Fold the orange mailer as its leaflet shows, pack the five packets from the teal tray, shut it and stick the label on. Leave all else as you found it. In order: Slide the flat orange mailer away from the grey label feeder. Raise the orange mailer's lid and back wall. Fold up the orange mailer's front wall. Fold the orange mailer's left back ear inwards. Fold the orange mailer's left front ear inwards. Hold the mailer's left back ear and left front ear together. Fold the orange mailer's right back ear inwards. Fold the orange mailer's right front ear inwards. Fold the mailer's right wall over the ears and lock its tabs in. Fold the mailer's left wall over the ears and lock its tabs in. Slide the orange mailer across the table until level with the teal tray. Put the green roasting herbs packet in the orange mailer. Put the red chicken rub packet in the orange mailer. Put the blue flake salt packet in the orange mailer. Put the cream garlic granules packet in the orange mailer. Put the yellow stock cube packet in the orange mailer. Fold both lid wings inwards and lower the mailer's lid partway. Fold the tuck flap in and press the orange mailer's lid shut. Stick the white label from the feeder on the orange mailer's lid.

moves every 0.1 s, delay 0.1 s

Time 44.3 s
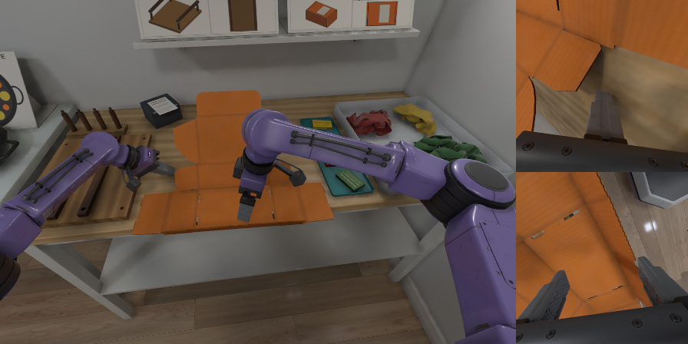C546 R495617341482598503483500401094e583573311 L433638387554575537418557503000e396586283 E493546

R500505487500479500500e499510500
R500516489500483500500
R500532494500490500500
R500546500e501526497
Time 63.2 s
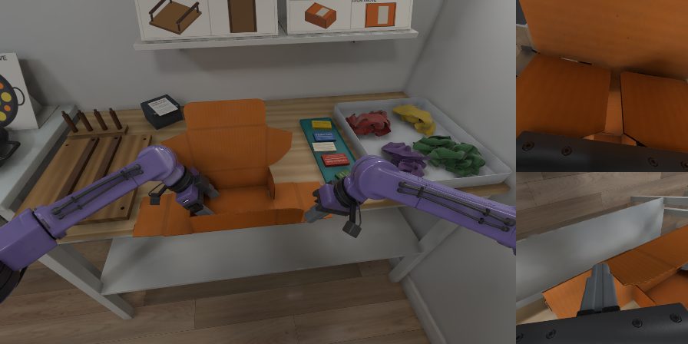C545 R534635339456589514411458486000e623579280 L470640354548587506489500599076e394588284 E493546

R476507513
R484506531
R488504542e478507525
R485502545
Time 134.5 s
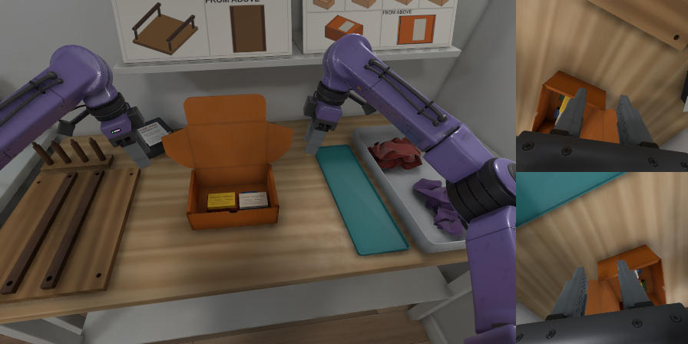C546 R534598372481598496494495400042e590570308 L432598360518598502467504594043e392562282 E493546

R480503530500487502500e450500515 L510502536500516497500
R470506522 L522505532500510498500
R464507511 L532506522
R462505501 L539505512
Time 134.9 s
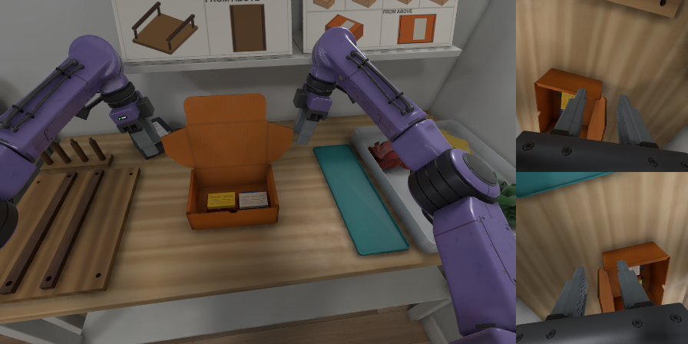C546 R526599380479597492509494401042e573569312 L438599371522598497486506599043e410562292 E493546

R463503496501500500500 L540504506e523503510
R474502497 L528503503
R485502499 L515502502501500500500
L505501502
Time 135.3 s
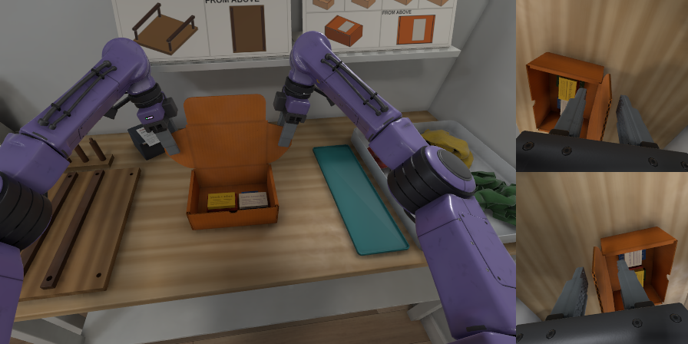C546 R516601380479598493510495401042e567569314 L448601373521598498486506599043e416563295 E493546

R499500500500500500465 L501500501501500500465
hold
L500499499
hold
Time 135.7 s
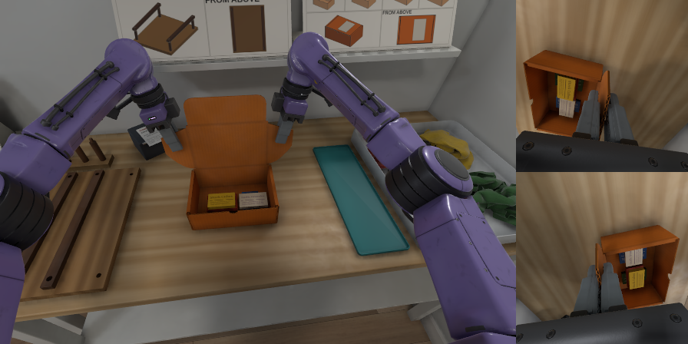C546 R515601380479598493510495401007e567568314 L448601373521598498486505599007e415563295 E493546

L500500500500500500497
hold
hold
hold
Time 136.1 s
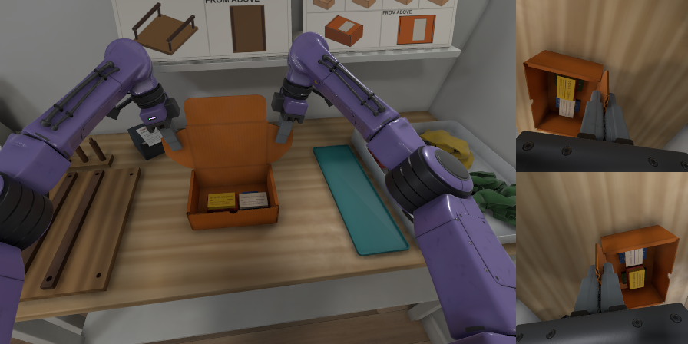C546 R515601380479598493510495401007e567568314 L448601373521598498486505599007e415563295 E493546

R500499496502508500500 L500499497501492500500
R500499493503516500500 L501499494502485501500
R500499490504521500500e529509496 L502500491504479501500
R500499489504523500500 L502500490504478501500
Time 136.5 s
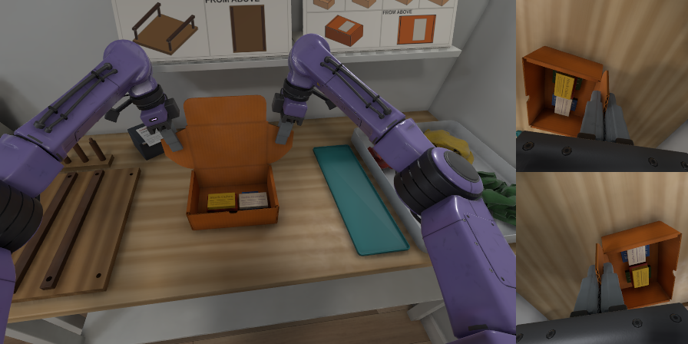C546 R515601379479598499495498400007e573569313 L448600372520598503473502596007e410563292 E493546

R499500490504523500500 L503500489504477500500
R498500490504523501500 L503500490504477500500
R498501490504523501500 L504501491504478500500
R498500490503523501500 L504500491504478499500e483498490
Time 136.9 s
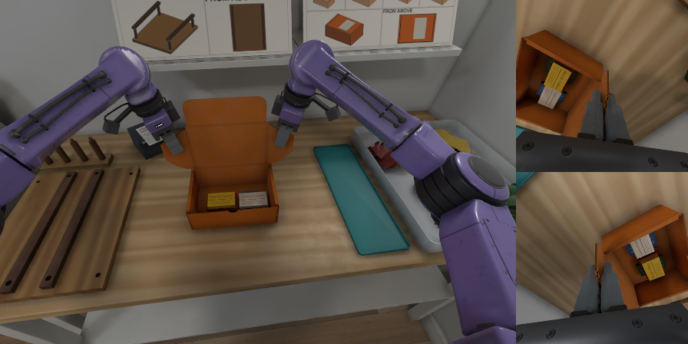C546 R515600376479597508472502404007e579570311 L449600369518598513451498587007e403562289 E493546

R498500490503523501500e514500496 L505501491503478499500e487498492
R497501491503524502500 L505501492503477499500e488497491
R496502491504523502500 L505502492504477499500e490497493
R496501492504523502500 L506501492504478499500e491494492
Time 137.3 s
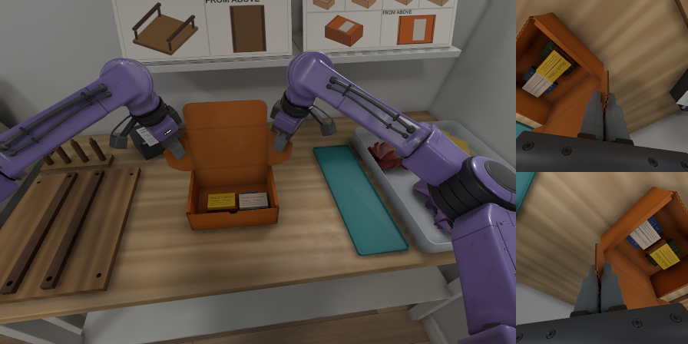C546 R514601373481597518447505416007e585571310 L451601366514597521430495571007e398561286 E493546

R496501492504523502500 L506501492504478498500e493494494
R495501492503523503500 L506502493504478498500e495494495
R495502492503523503500 L506502494504478498500
R495502493503523503500 L507502494504478498500
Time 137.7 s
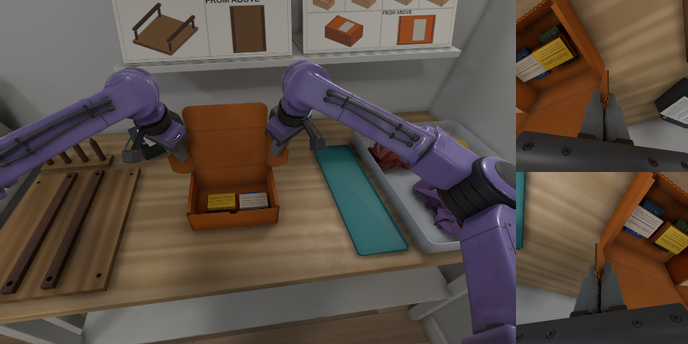C546 R513602370485595528423507436007e589569308 L453602364509595531412493546007e395559283 E493546

R495501493503523504500 L507502495504478497500
R494502494503523504500 L507502495504478497500
R494502494504523504500e499496500 L507502495504478496500
R494502495504523504500e497498501 L507502496504478496500
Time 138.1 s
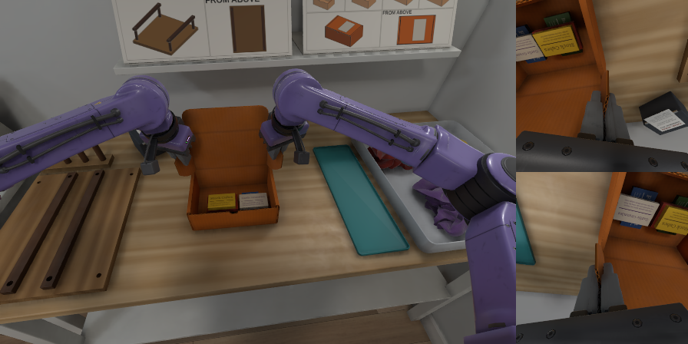C546 R511602367490593536409505460007e589567308 L455602362503593537402495521007e395556282 E493546

R494502495504522505500 L507502496504478496500e503496501
R493502496503522505500 L507502497504478496500
R493502496503522506500 L507502497504478496500
R494502496504521505500 L507503497505480496500
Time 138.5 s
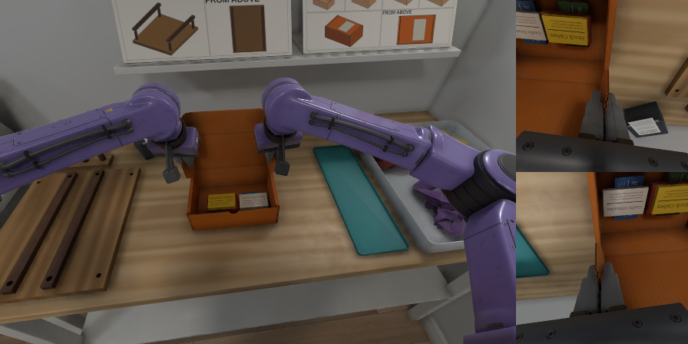C546 R509603366494591541402502482007e588566309 L457603361498591541400498498007e395554282 E493546

R496505494509515505500 L505506495510487497500
R499508491515507503500 L503508492515494500500
R501510489519500502500e517511494 L501511489518500502500e483508489
R502512488520497501500e519515493 L500513488519503503500
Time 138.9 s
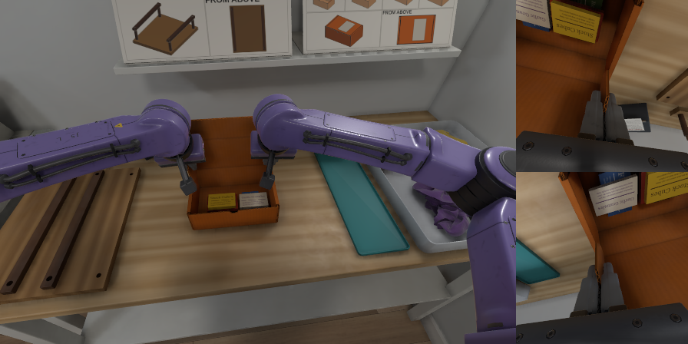C546 R508605364497585553400498498007e588564308 L458604359493585552401502483007e395552281 E493546

R502513488520496500500 L500514488519504503500
R502513489520496500500 L500514489519504504500
R502514490520496499500 L499515489519504504500
R502514490520496499500 L499515490519504505500
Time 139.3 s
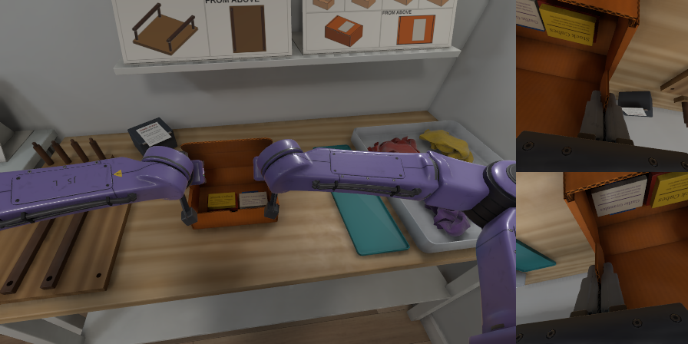C546 R509609360494569572400498493007e594569306 L458608355492570571401501488007e390556278 E493546

R502514491520497499500 L499516491519504505500
R501513491519497499500e505519496 L500515492518503504500
R501509494513498500500e503515498 L500511494513502502500e497516500
hold
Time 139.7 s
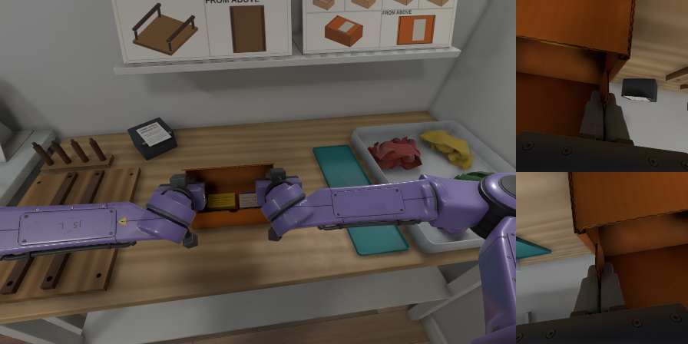C546 R509614357492551586401502489007e597574304 L458613352492551586400499492007e387561277 E493546

R500501499 L500503498
hold
hold
L500500500500500500500
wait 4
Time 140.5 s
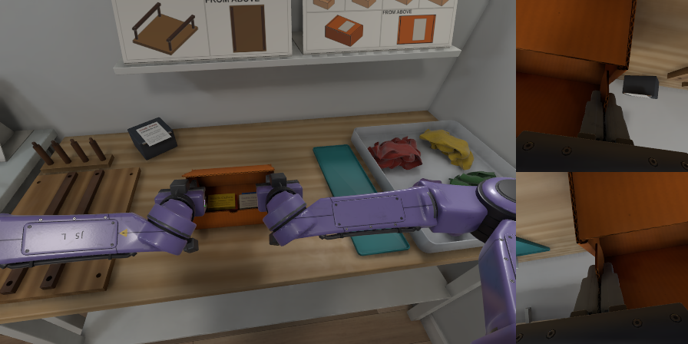C546 R509614356491548587401502489007e597576304 L458614352493548587400499492007e387563277 E493546

hold
hold
hold
L500500500500500500517
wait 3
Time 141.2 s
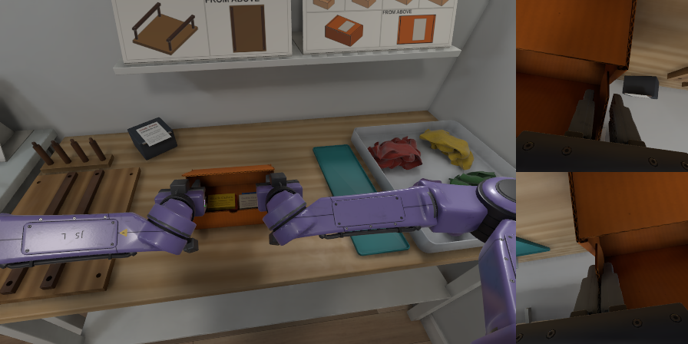C546 R509614356491549587401502489007e597576304 L458614352493548587400499492024e387563276 E493546

hold
L501498492496500500500
L502495480490499499500
L503491470484499498500
L503489465482498497500
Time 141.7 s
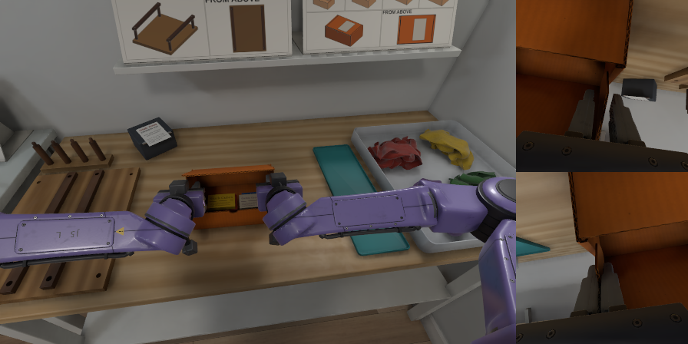C546 R509614356491549587401502489007e597576304 L459613348493554584400499492024e386562276 E493546

L493488467480500499500
L477488474479503502516
L471488483481504499500
L476490490484502491500e477505468
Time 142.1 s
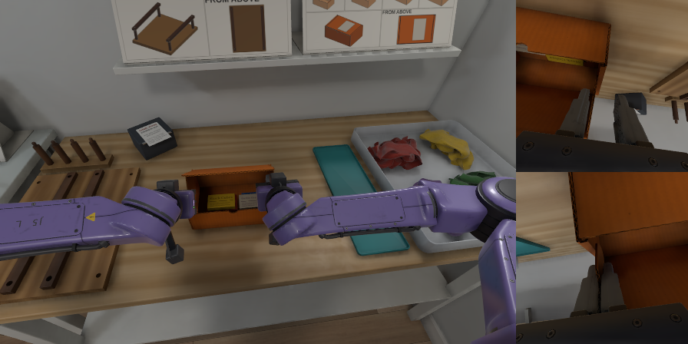C546 R509614356491549587401502489007e597576304 L455609338493571570400497493040e383556270 E493546

L485492495487499484500
L490494498489497480500
L492493500490497479500
L492492500491497479500
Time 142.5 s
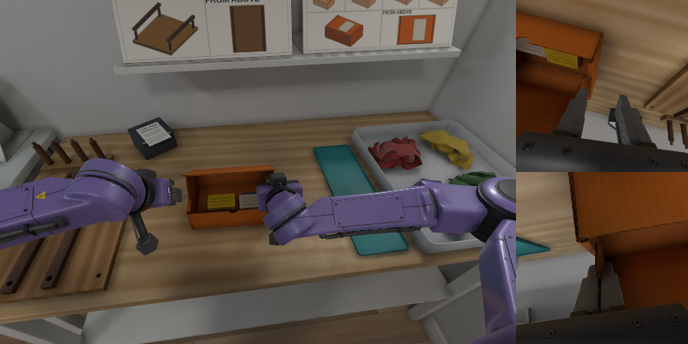C546 R509614356491549587401502489007e597576304 L450606336507581558401514492040e376558260 E493546

L492492500491497479500
L492492499490496479500
L492492499490496479500
L492492500490496479500
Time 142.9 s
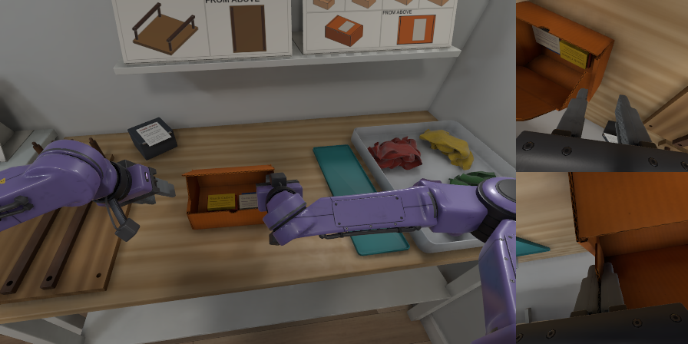C546 R509614356491549587401502489007e597576304 L447603336527583548409539484040e371562251 E493546

L493492500490497479500
L493491500491497479500
L494490500491497479500
L495490500491496479500
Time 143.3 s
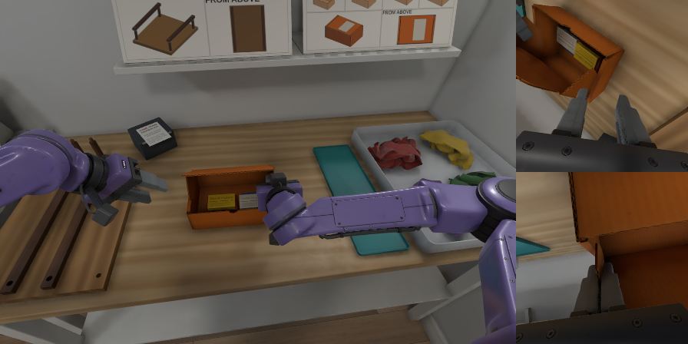C546 R509614356491549587401502489007e597576304 L445601336543580541420555476040e370563247 E493546

L497491500490496479500
L498491500490497479500
L500491500490497479500
L503491500491497479500
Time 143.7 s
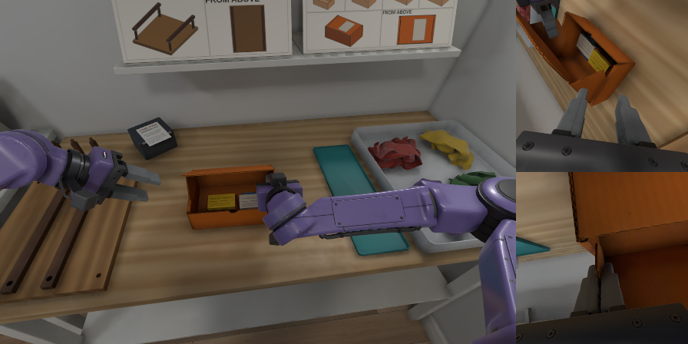C546 R509614356491549587401502489007e597576304 L443598336561572535437570466040e369565244 E493546

L505491500491496479500
L506491500491496479500
L507491500490496479500
L509492501490497479500
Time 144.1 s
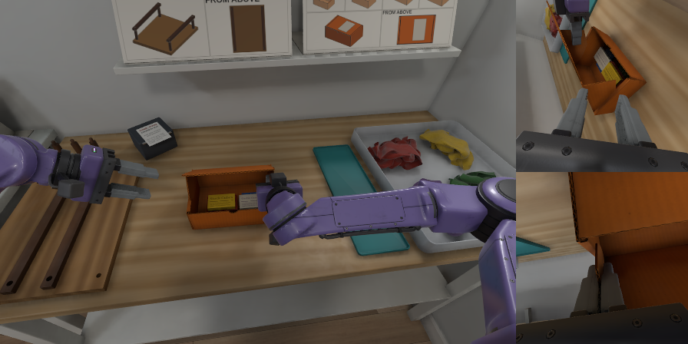C546 R509614356491549587401502489007e597576304 L445595336575558530457579455040e368567243 E493546

L511492501490497479500
L513492501491497479500e499510501
L514492501491496479500
L514492501491497479500
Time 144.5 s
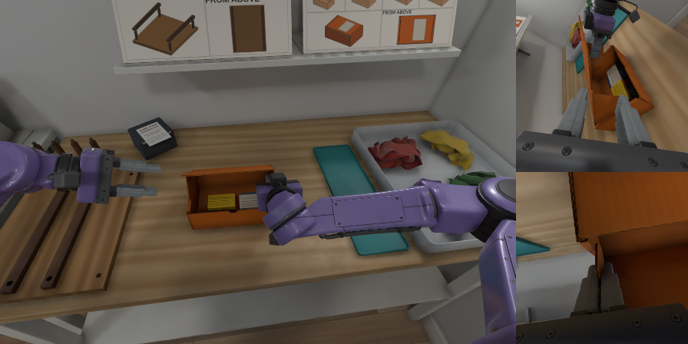C546 R509614356491549587401502489007e597576304 L449592336587542528479581445040e368569243 E493546

L514491501490497479500
L514491501490497479500
L511493501492497483500
hold
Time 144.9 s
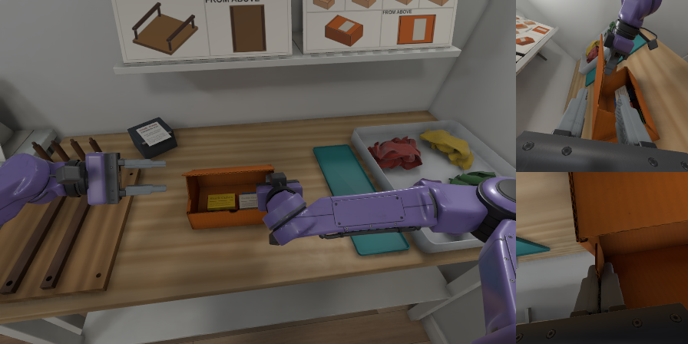C546 R509614356491549587401502489007e597576304 L454589336594523527501576435040e368572244 E493546

hold
L501500500
hold
hold
L511500501
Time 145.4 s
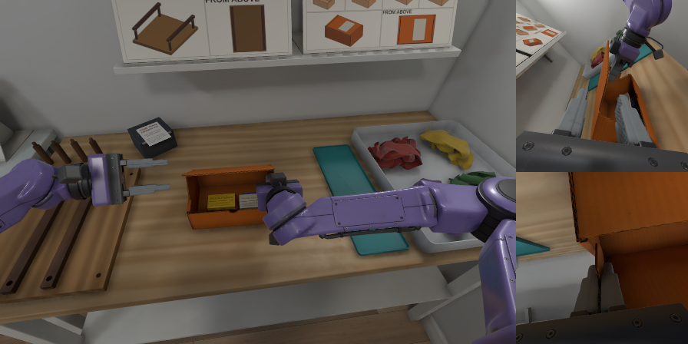C546 R509614356491549587401502489007e597576304 L455588336594518528506574433040e368573245 E493546

L522501502501500500500
L531501502
L531501502
L523500501
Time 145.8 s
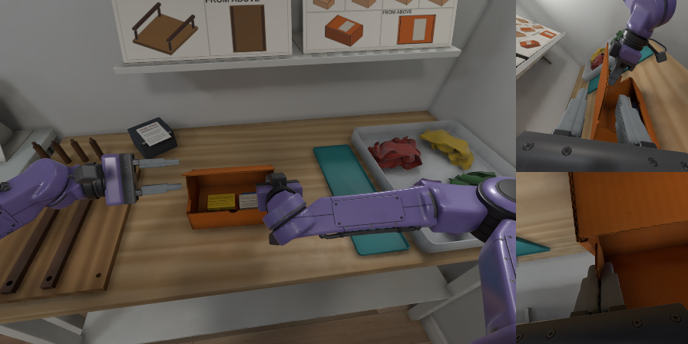C546 R509614356491549587401502489007e597576304 L462589337594517528506575434040e369573248 E493546

hold
hold
L500500500500500500460
hold
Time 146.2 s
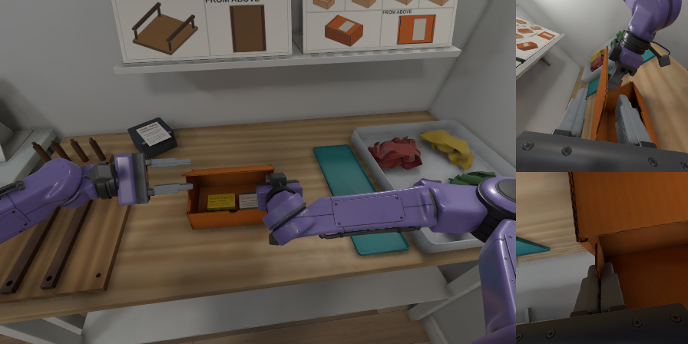C546 R509614356491549587401502489007e597576304 L466589337594517528506575434040e370573251 E493546

hold
hold
hold
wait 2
R500501500501500500517
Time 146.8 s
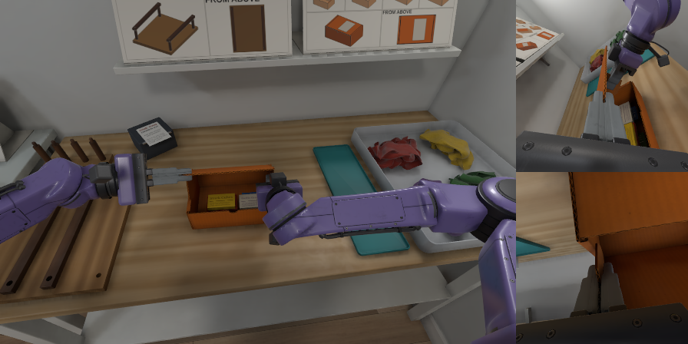C546 R509614356491549587401502489007e597576304 L466589337594518528505574433002e370572251 E493546

hold
R500500500
R500499500500500500500
R500499498499500500500
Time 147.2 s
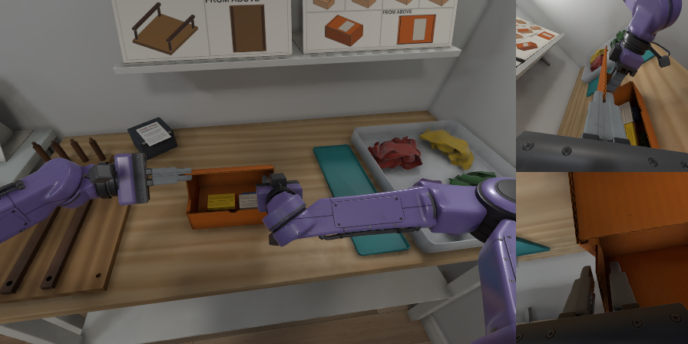C546 R509614356491548587401502489024e597576304 L466589337594518528506575434002e370572251 E493546

R501496488494501500500
R502492476488501500500
R503489467483501500500
R506488466481501499500
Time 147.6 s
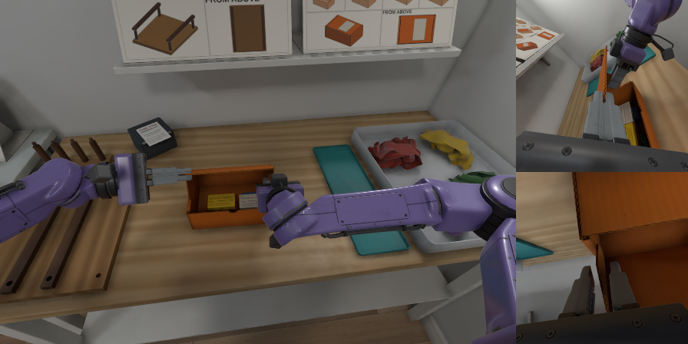C546 R510612352492555583401501490024e598575304 L466589337594518528506575434002e370572251 E493546

R518488473480499496500e515485490
R530488483480495493534e527488481
R530491495484489492500
R522494504490483493500
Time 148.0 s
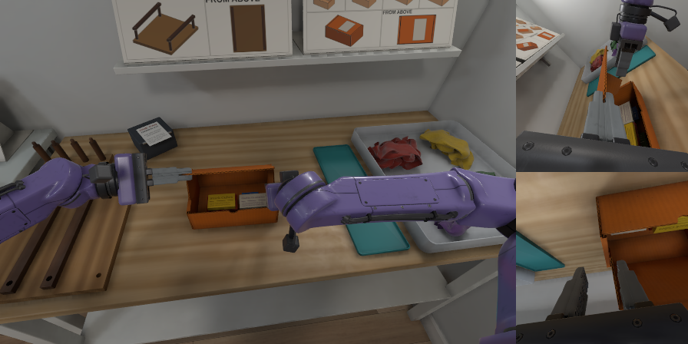C546 R516608343493572569401503487055e603569301 L466588337594518528506575434002e370572251 E493546

R513497510493479495500
R510498512495478495500
R509498513496478496500
R508498512496478496500
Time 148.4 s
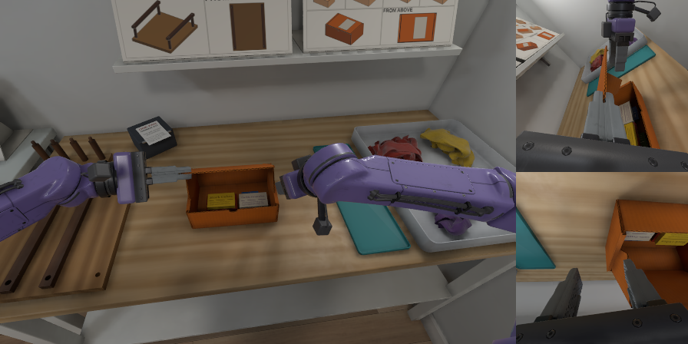C546 R521606346483579559407508463058e611569294 L466588337594518528506575434002e370572251 E493546

R506498512496478496500
R505499512496478496500
R503501511496478496500
R503501512496478496500
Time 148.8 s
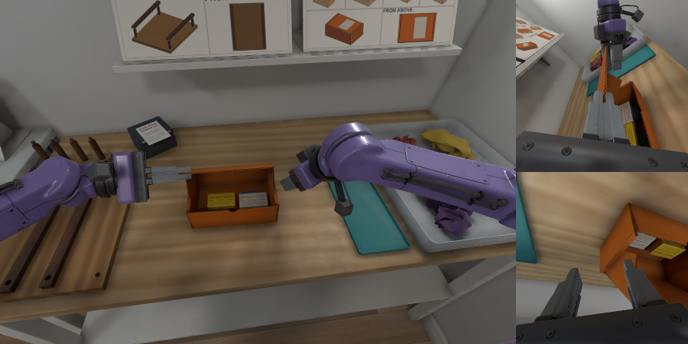C546 R523606350473583549420509440058e615570290 L466588337594518528506575434002e370572251 E493546

R501502511496477496500e497505504
R499502511496477496500e494506507
R498503511496477496500
R497504511496478496500
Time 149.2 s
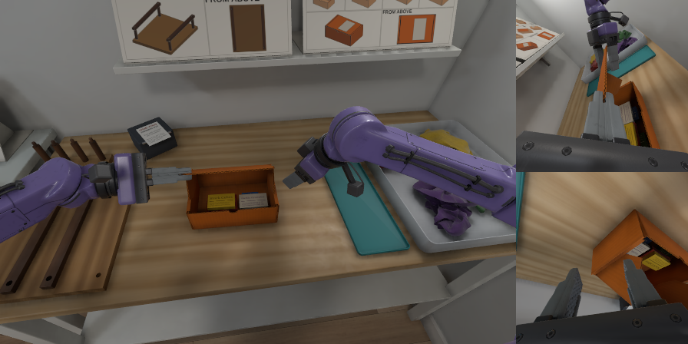C546 R524607354465586537440509421058e614572291 L466588337594518528506575434002e370573251 E493546

R495505511496478496500
R493505511496478496500
R492505511496478495500
R492506511496478496500
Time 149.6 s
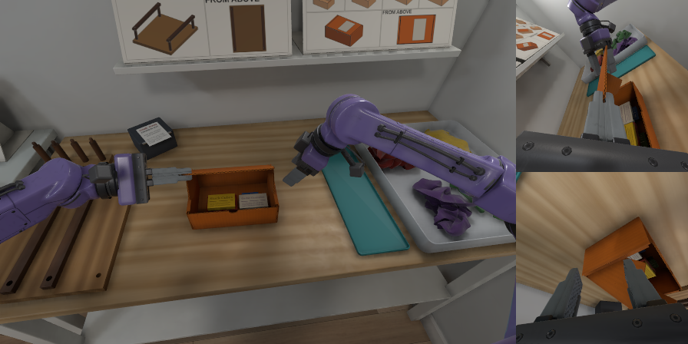C546 R522609358461590522463507407058e610573295 L466588337594518528506575434002e370572251 E493546

R492506511496478496500e477504518
R491506511496478496500e473505519 L500502499502500500500
R490507512496478496500 L501511493508500500500e498507493
R490509511496479496500 L501522485515500501500e496512486
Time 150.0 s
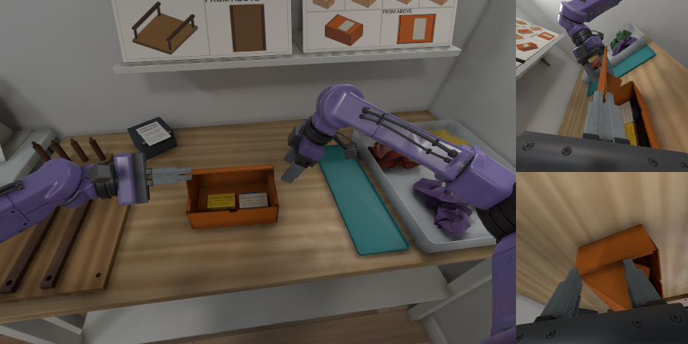C546 R519611362462592507489503401058e602574301 L466589337594517528506576435002e370573251 E493546

R487519508497483496500 L502532480520500502500e496519483
R484525506498488497500 L501535480523500502500
R487525503 L501537482523500502500
R493521502 L501539484523500502500
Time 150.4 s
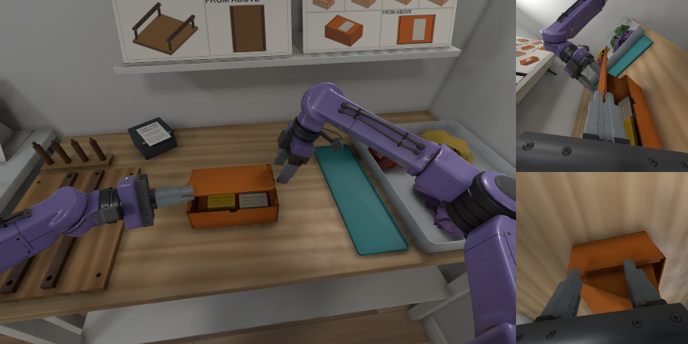C546 R515617365465594497508500400058e593576307 L467598331594512532504589455002e369577246 E493546

R498515500 L502540487523500502500
R500513500 L501538490523500502500
L501525495523500502500
L500510499523500502500
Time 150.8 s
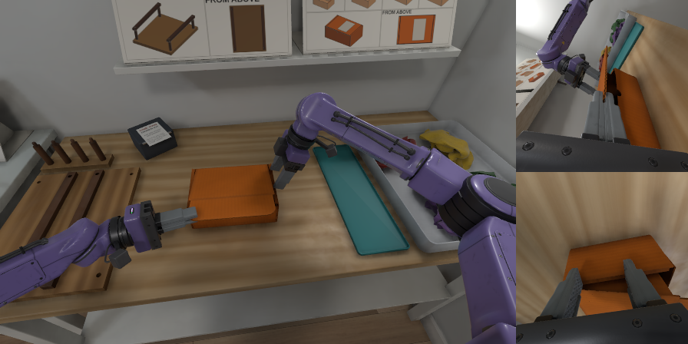C546 R513622365465594497509500400058e591578307 L467611327594505534502598481002e368584243 E493546

L500498503523500502500
L500493506523500502500
L499492508524500502500
L499491509524500502500
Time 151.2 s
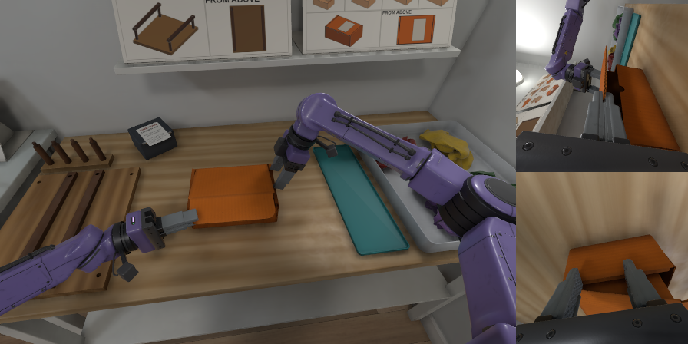C546 R513622365465594497509500400058e591578307 L467611327594498534499600507002e369587243 E493546

L499492511524500502500
L499492512524500502500
L499493513524500502500
L499493515524500502500
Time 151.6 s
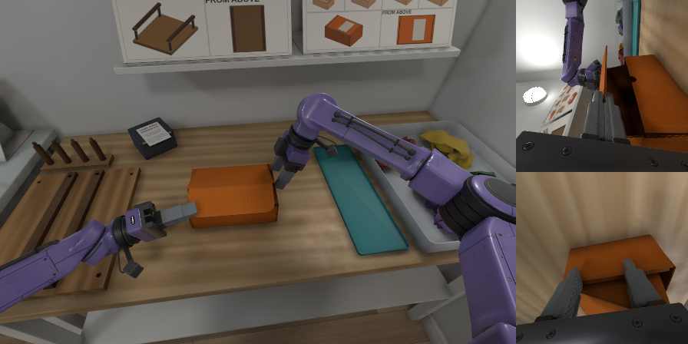C546 R513622365465594497509500400058e591578307 L467608331594491533497594534002e370590245 E493546

L499493517524500502500e508515511
L499493518523500502500
L499494519523500502500
L499494520523499502500
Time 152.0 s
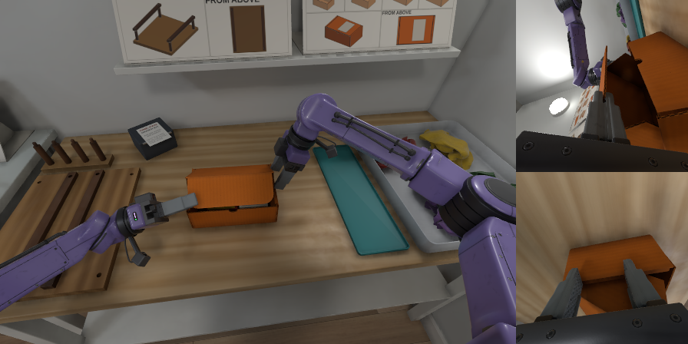C546 R513622365465594497509500400058e591578307 L466606336594485529495581558002e373594249 E493546

L499494521523499502500
L499494521521499502500
L500493514509499501500
L500493506496499499500
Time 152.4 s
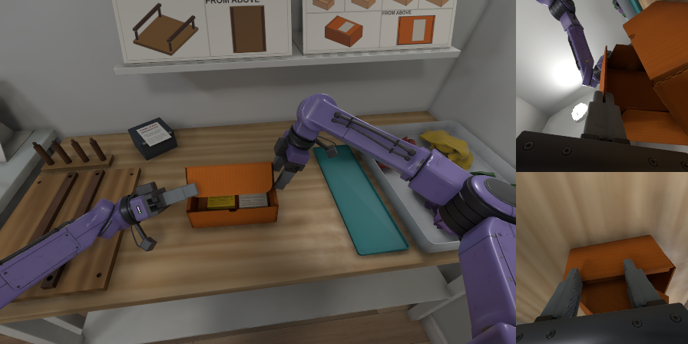C546 R513622365465594497509500400058e591578307 L466604343595480524493562578002e377598255 E493546

L501493499486499498500
L501492497484500498536
L501489493488500498500
L499487490
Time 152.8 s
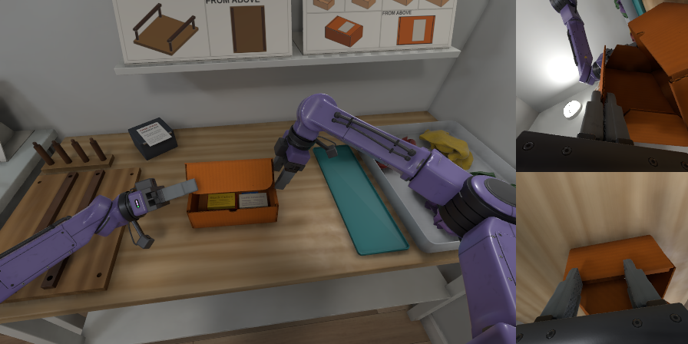C546 R513622365465594497509500400058e592578307 L466601342595483527493573568022e376596254 E493546

L490490490
L479493493
L471497495
L467497497
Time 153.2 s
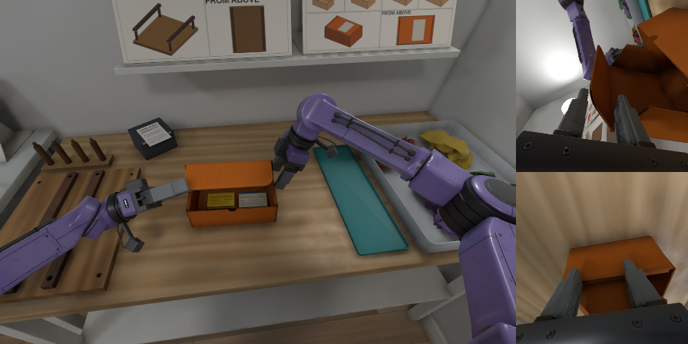C546 R513622365465594497509500400058e591578307 L462598338594483528494576565038e373592250 E493546

L466487497
L468476496
L477478497
hold
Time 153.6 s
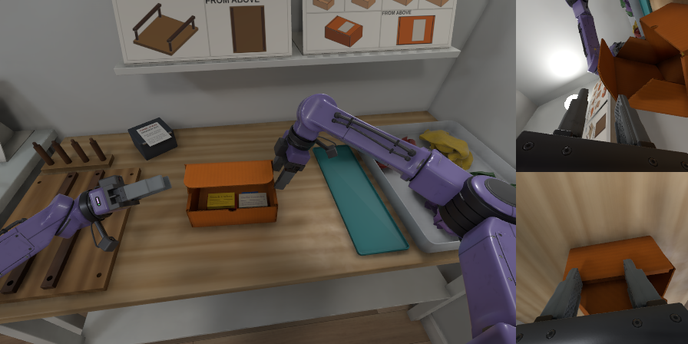C546 R513622365465594497509500400058e592578307 L450593337594483528494576565038e370588245 E493546

L497496501
hold
hold
hold
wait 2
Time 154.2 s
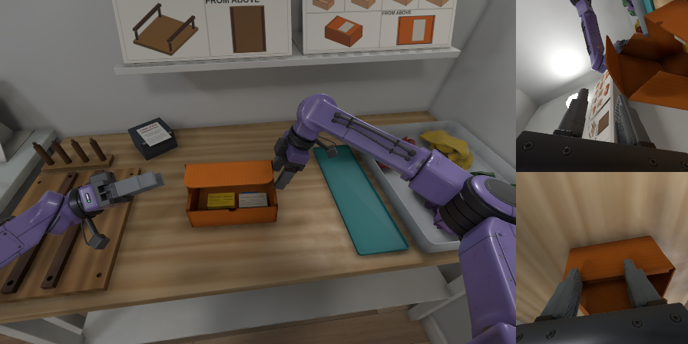C546 R513622365465594497509500400058e592578307 L449591337594483528494576565038e369586243 E493546

L500502502
hold
hold
L500501502
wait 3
